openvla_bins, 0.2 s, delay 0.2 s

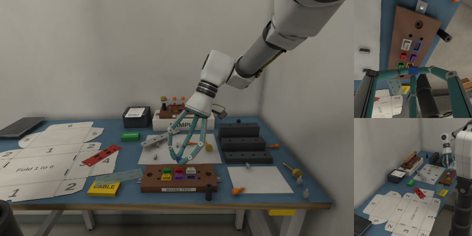R 2 119 594, -39 92 8, -21 0 -98, 15, tips 0 -16 199, 15 9 199, -7 5 197. Base. Camera 435, -4 -91 -41

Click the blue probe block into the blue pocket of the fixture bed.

112 133 125 124 107 146 0 128 128 128 128 128 128 128 128 128 128 128 128
